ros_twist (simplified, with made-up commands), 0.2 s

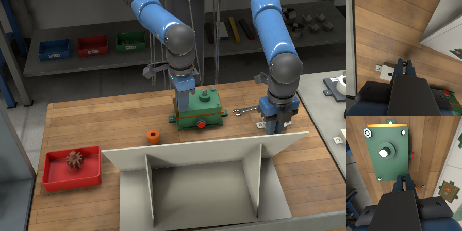R 543 -34 91, 0 0 -100, 96 27 0, 12. L 614 221 40, 0 0 -100, 26 -97 0, 12. Base. Camera 1353 -45 839, -72 -1 -70, 2 100 -4

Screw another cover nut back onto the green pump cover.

right_twist: {linear: {x: 0.000, y: 0.000, z: 0.000}, angular: {x: 0.00, y: 0.00, z: -2.17}}
right_gripper: {position: 0.000}
left_twist: {linear: {x: -0.067, y: -0.024, z: 0.056}, angular: {x: 0.01, y: -0.03, z: 1.74}}
left_gripper: {position: 0.000}
cmd_vel: {linear: {x: 0.000, y: 0.000}, angular: {z: 0.00}}
